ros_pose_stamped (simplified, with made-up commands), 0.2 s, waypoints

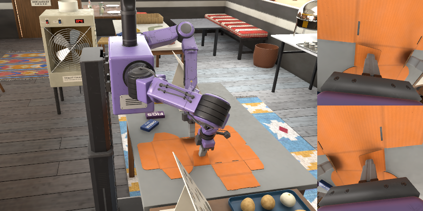R 341 -154 41, -1 26 -97, 4 -97 -26, 0. L 334 11 40, 1 -26 -97, 4 -97 26, 0. Base. Camera -44 -1211 842, 15 88 -45, 99 -16 1
right_pose: {position: {x: 0.3407, y: -0.1536, z: 0.0411}, orientation: {x: -0.991, y: -0.021, z: 0.004, w: 0.129}}
right_gripper: {position: 0.0000}
left_pose: {position: {x: 0.3343, y: 0.0114, z: 0.0403}, orientation: {x: 0.991, y: 0.021, z: 0.004, w: 0.130}}
left_gripper: {position: 0.0000}
base: {forward: 0.0000, left: 0.0000, turn_left: 0.000}

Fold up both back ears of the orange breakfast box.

right_pose: {position: {x: 0.3400, y: -0.1456, z: 0.0234}, orientation: {x: -0.992, y: -0.021, z: 0.003, w: 0.127}}
right_gripper: {position: 0.0001}
left_pose: {position: {x: 0.3342, y: 0.0038, z: 0.0227}, orientation: {x: 0.992, y: 0.021, z: 0.004, w: 0.126}}
left_gripper: {position: 0.0005}
base: {forward: 0.0001, left: 0.0000, turn_left: -0.001}
